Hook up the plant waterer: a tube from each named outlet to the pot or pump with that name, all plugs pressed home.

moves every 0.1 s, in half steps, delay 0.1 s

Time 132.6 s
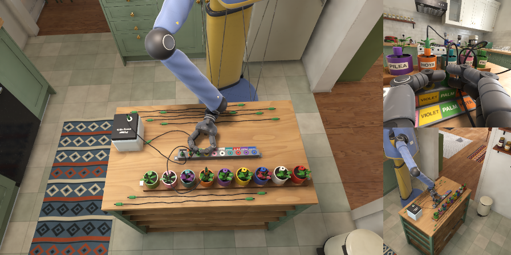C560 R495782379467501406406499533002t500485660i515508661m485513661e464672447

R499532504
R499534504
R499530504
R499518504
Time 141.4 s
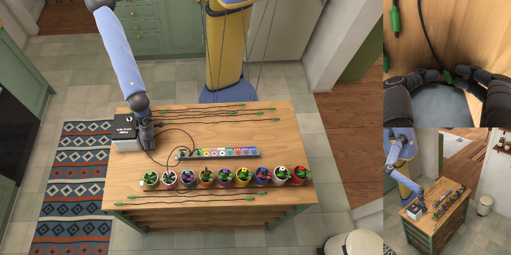C560 R431797404492600499518500402031t500472659i515526660m485526660e405650490

hold
hold
Rt500505500i500495500m500496501
hold
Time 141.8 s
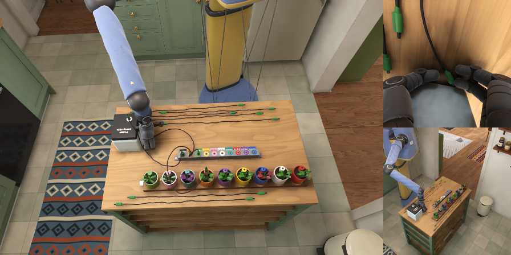C560 R431797404492600499518500402030t500473659i515526660m485526660e405650490

Rt500505500i500495500m500495500
Rt500503500i500495500m500495500
Rt500502500i500495500m500495500
Rt500502500i500495500m500495500
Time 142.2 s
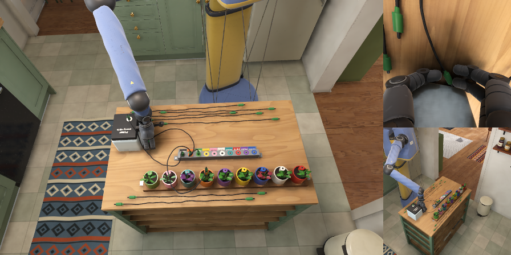C560 R431797404492600499518500402019t500478659i515519660m485520660e405650490

Rt500503500i500495500m500495500
Rt500504500i500495500m500495500
Rt500499500i500495500m500500499
Ri500495500m500500499
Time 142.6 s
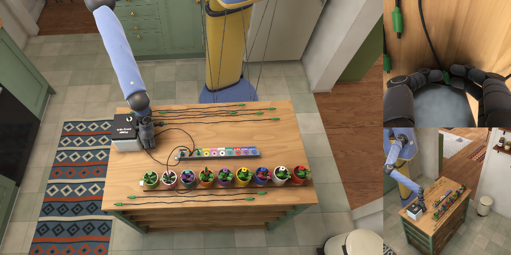C560 R431797404492600499518500402013t500480659i515514660m485518661e405650490

Ri500495500
Ri500495500
Ri500495500
Ri500495500
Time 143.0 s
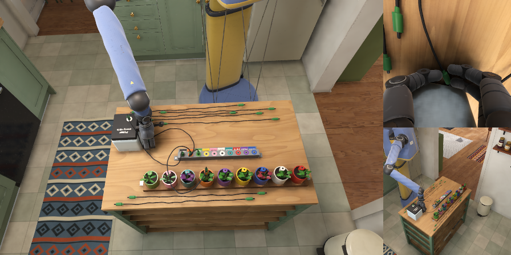C560 R431797404492600499518500402012t500478659i515509660m485518660e405650490

Ri500495500
Rt500510495i500494496m500493496
Rt500519490i500488492m500485493
Rt500525485i500484488m500479489
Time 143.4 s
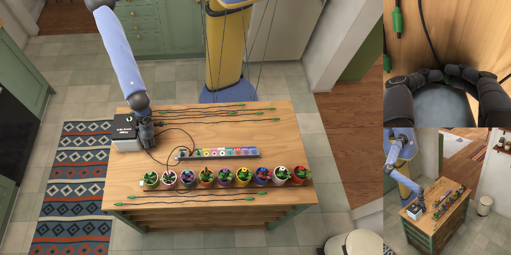C560 R431797404492600499518500402005t500482657i515504659m485517660e405650490

R500498502
R497500504t500522486i500482488m500480489
R497502504t500523485i500481488m500481490
Rt500523484i500481487
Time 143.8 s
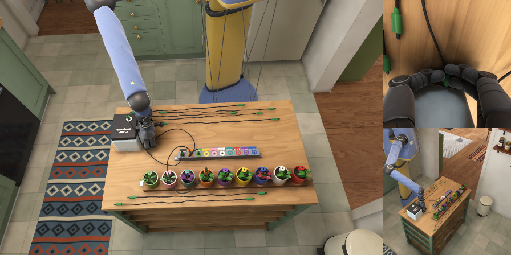C560 R432797404492600499519500402002t500484658i515504660m485513659e405650490

hold
hold
R511498506501500496500
R525498508501500492500
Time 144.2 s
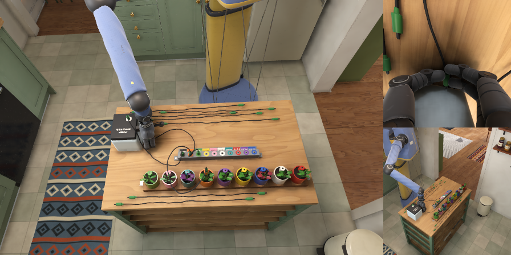C560 R432797404493600499518500402001t500485659i515504660m485513659e405650490

R531498508501500490500t500524483i500480487m500481489
R531496508502500488500t500523484
R521498507t500518489i500488492m500486493
R509498505501500496500t500506496i500502497m500497498
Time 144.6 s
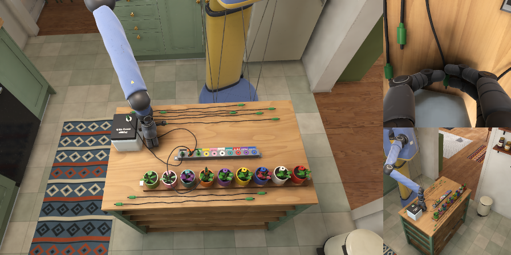C560 R437797405500600500518500402001t500485659i515504660m485513659e405650490

Rt500497499i500512499m500504500
Rt500496500i500514500m500505501
Rt500495500i500512500m500505500
Ri500506501m500504501
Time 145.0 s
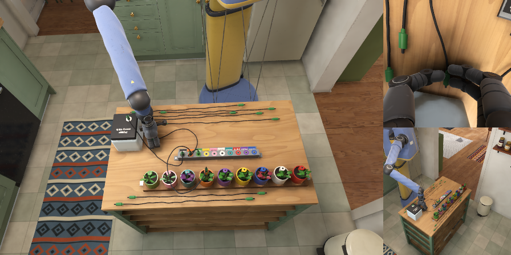C560 R438797405501600500519500402011t500482658i515515659m485516660e405650491

Rt500499500i500501500m500502500
Rm500499500
R498496502m500499500
R494496499t500505500i500496500m500496500
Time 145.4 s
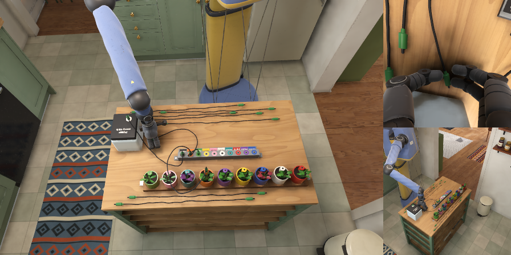C560 R438797405501600500519500402015t500480658i515518660m485518660e405650491

Ri500495500m500495500
Rm500495500
Rt500498500i500495500m500500499
Ri500495500m500501499
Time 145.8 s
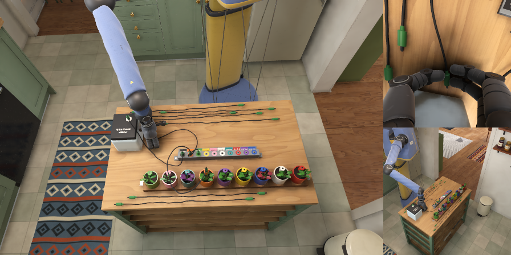C560 R437797405501600500519500402008t500484659i515514660m485515661e405650491

hold
Ri500495500m500501500
Ri500495500
Ri500495500
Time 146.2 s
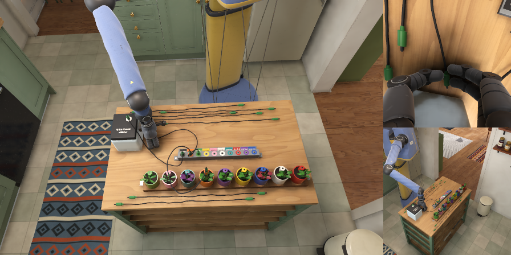C560 R437797405501600500519500402008t500481658i515508660m485516660e405650491

Ri500495500
Rt500506498i500498499m500496499
Rt500515493i500492494m500489495
Rt500516491i500490493m500487494
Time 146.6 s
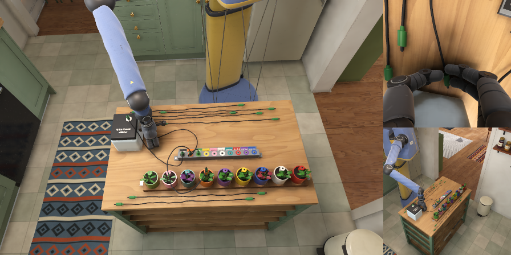C560 R437797405501600500519500402004t500483658i515504660m485515660e405650491

R501500504t500514492
R501502504t500514491m500488494
Rt500515491i500489493m500488494
Ri500488493m500487494
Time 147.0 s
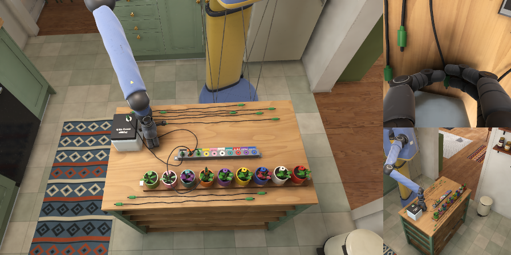C560 R437797405501600500518500402001t500485658i515504659m485514659e405650491

Rt500516491
Rt500516490
Ri500487492m500486493
Rt500517489
R500500502t500515491i500489493m500487494
R500498502t500507495i500499497m500494497
R502496502t500498499i500511500m500502500
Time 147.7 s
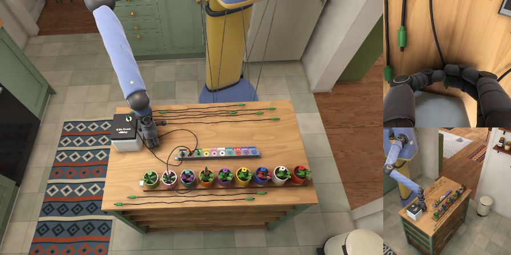C560 R437797405501600500519500402001t500485658i515504659m485514659e405651490

Rt500494501i500514501m500505501
Rt500493501i500514501m500506501
Rt500494501i500508501m500505501
Rt500498500i500503500m500502500
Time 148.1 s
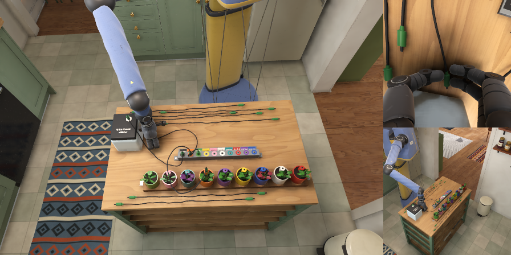C560 R437797405501600500519500402016t500480659i515518660m485518660e405651491

hold
Rt500501500
hold
hold
